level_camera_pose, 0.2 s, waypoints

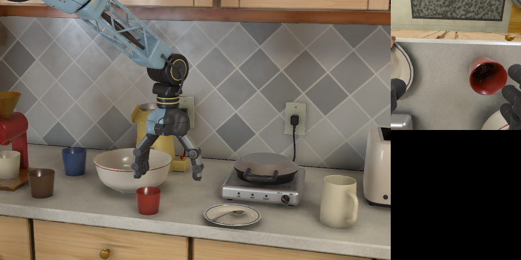R -68 471 1481, 0 100 2, -96 0 27, 131, tips 0 -80 177, 30 77 178, 0 74 178, -30 77 178. Camera 1512, 0 24 97, 100 -1 0
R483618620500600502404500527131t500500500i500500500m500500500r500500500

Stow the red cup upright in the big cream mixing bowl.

R477619623500600502402499520117t500506500i500489500m500493500r500489500
